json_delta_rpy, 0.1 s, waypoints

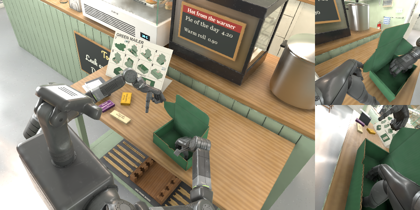R 535 -38 817, 1 0 -100, 34 94 1, 58, tips 15 8 125, 21 81 126, 4 82 125, -13 84 122, -27 86 109. L 566 185 957, -20 -54 -82, -94 33 2, 72, tips 15 12 123, 14 -106 123, 6 -44 74, -10 -40 66, -21 -39 60. Base. Camera -113 -475 1896, 52 50 -70, 73 -69 5

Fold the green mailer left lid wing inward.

{"right": {"position": {"x": -2.0, "y": -3.1, "z": -12.3}, "rotation": {"roll": -0.1, "pitch": 0.4, "yaw": 0.0}, "grip": 0.59, "thumb": {"thumb_x": -0.4, "thumb_y": 4.4, "thumb_z": 0.2}, "index": {"index_x": 0.0, "index_y": 1.8, "index_z": -0.5}, "middle": {"middle_x": -0.2, "middle_y": 2.7, "middle_z": 0.8}, "ring": {"ring_x": 0.0, "ring_y": 0.8, "ring_z": 0.0}, "little": {"little_x": -0.1, "little_y": 0.1, "little_z": -0.4}}, "left": {"position": {"x": -22.2, "y": -20.8, "z": -8.5}, "rotation": {"roll": 9.2, "pitch": -8.3, "yaw": -0.8}, "grip": 0.74, "thumb": {"thumb_x": 0.0, "thumb_y": -0.1, "thumb_z": 0.4}, "index": {"index_x": 0.5, "index_y": 1.8, "index_z": 1.1}, "middle": {"middle_x": 0.0, "middle_y": 0.5, "middle_z": -0.1}, "ring": {"ring_x": 0.0, "ring_y": 0.0, "ring_z": 0.1}, "little": {"little_x": 0.4, "little_y": -0.1, "little_z": -0.1}}, "base": {"forward": -0.1, "left": -0.1, "turn_left": 0.0}}
